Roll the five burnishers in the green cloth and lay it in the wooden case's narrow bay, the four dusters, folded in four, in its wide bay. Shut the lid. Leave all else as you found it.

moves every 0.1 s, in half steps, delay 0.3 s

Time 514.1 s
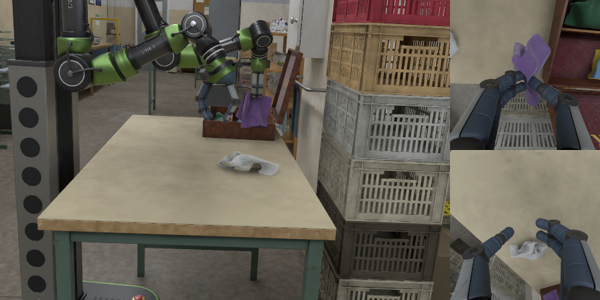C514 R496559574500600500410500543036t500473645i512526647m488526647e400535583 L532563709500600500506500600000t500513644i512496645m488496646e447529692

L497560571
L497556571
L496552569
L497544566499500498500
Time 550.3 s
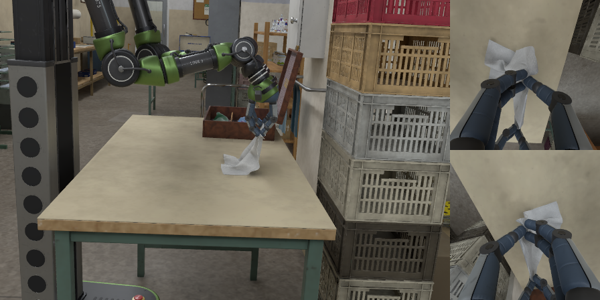C514 R531575605500600500401500517000t500493647i512508647m488505647e430531589 L534575642500600501600500498000t500507646i512495647m488495647e439530679

R533506497 L534506499
R527504497 L525502498
L515502499
hold
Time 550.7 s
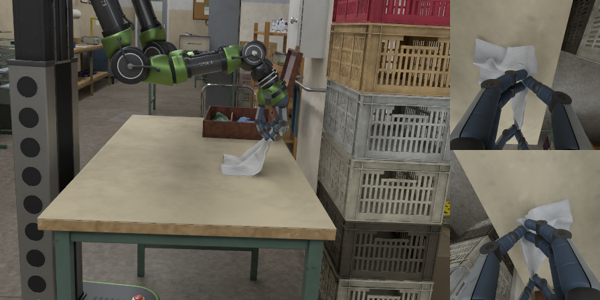C514 R537577604500600500401500517000t500493647i512508647m488505647e435529590 L541577641500600501600500498000t500507646i512495647m488495647e445528677

R500498500
L498498501
hold
hold
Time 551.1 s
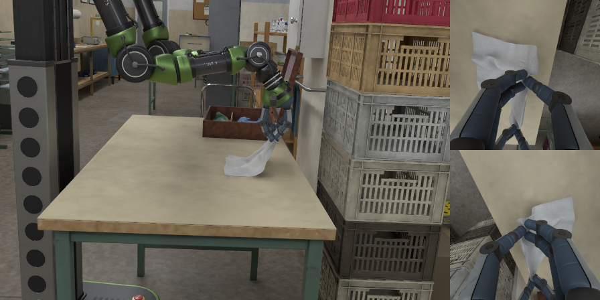C514 R540578604500600500401500517000t500493647i512508647m488505647e437528590 L543578641500600501600500498000t500507646i512495647m488495647e447527677

hold
R490500501501500497500 L489498499499500498500
R481500500500498494500 L479498501498500494500
R468500500501498489500 L466500501499500490500
R460500501500500487500 L458500500499500485500
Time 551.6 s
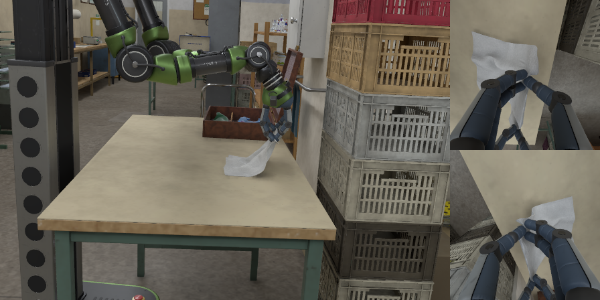C514 R540578604500600500401500517000t500493647i512508647m488505647e437528590 L543578641500600501600500498000t500507646i512495647m488495647e446527677

R454500501499500485500 L453502499499500484500
R452502502499500484500 L452502502498500482500
R454506503498500482500 L454506501498500482500
R454510503498500482500 L454510503498500482500
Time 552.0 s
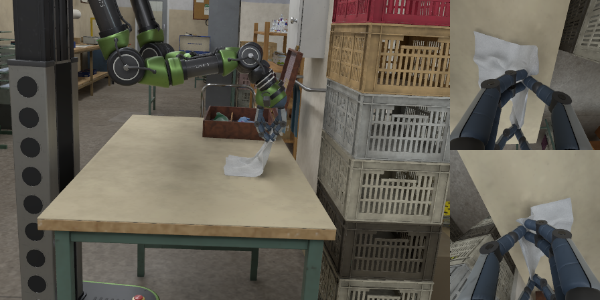C514 R534578604507600500402507516000t500493647i512508647m488505647e429531589 L538578641507600500600493498000t500507646i512495647m488495647e439530680

R454514503500500481500 L453514504497500480500
R455518505499500479500 L453518504497500480500
R455522505499500479500 L451522504497502480500
R455524505499500477500 L453524504499502479500
